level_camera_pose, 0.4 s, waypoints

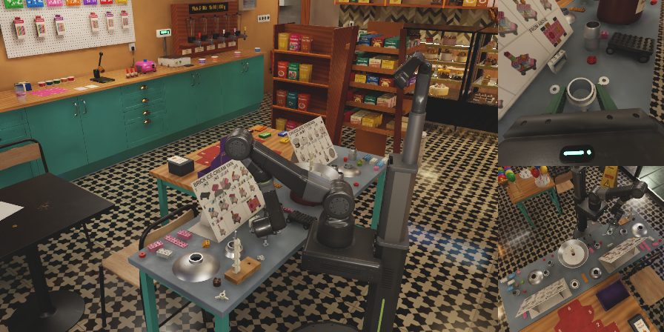R 77 1034 1608, 10 57 81, 99 0 -12, 55. Base. Camera 1093, 0 41 91, 100 0 0
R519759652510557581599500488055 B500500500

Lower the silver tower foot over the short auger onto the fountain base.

R530723670512556582599500486045
